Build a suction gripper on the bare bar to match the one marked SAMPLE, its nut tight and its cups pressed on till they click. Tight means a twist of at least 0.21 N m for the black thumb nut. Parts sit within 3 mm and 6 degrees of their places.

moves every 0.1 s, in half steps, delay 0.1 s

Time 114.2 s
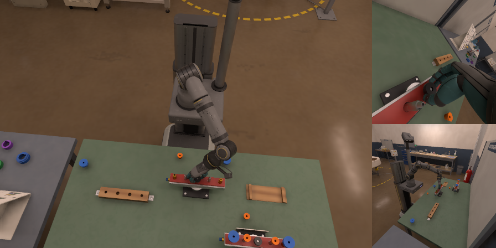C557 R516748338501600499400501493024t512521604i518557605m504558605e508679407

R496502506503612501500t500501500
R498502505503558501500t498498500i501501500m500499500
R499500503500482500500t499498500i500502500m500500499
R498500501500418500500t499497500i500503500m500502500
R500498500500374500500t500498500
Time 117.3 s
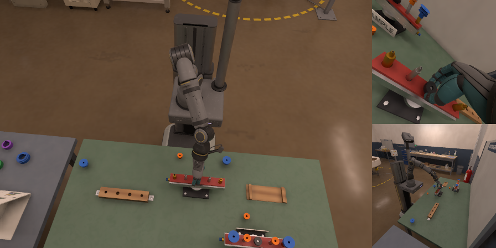C557 R516749339500600500463500407022t511522604i518557605m503556605e498664429

R497498499500552500500
R497498499500552500500t506527490m501491496
R497498499500552500500
R497498499500552500500
R497498499500552500500
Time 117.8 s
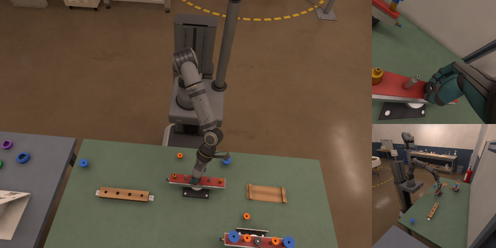C557 R516749339500600500434500424022t510522604i518557605m503557605e501666425

R497498499500552500500
R497500499500550500500
R497498499501538502500t509527490i499485495
hold
hold
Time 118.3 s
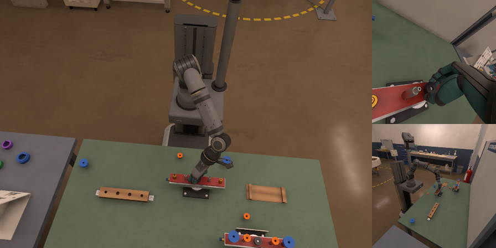C557 R516749339500600500418500443022t510522604i518556605m503557605e503669419

R496498500500504500500
hold
hold
R496498500500510500500
R496498500500518500500
R496498500500520500500
